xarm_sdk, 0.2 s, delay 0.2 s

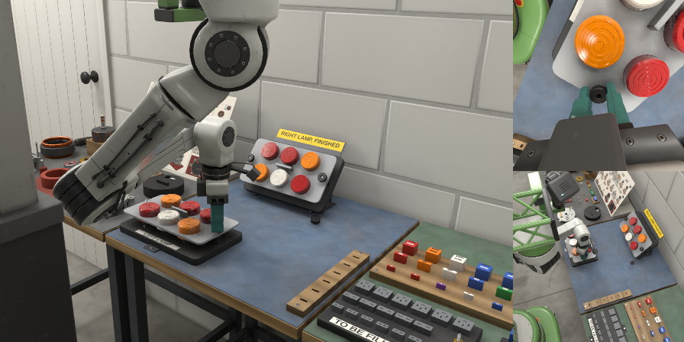R 536 228 74, 0 0 -100, 69 72 0, 25. Base. Camera -262 -526 613, 73 58 -35, 63 -78 2
arm.set_servo_cartesian([536.3, 228.0, 73.8, 180.0, 0.0, 136.1])
arm.set_gripper_position(225)
base.move(0.0, 0.0, 0.0)

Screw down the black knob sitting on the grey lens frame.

arm.set_servo_cartesian([535.0, 227.4, 73.5, 179.8, 0.1, 91.9])
arm.set_gripper_position(178)
base.move(0.1, -0.1, 0.0)
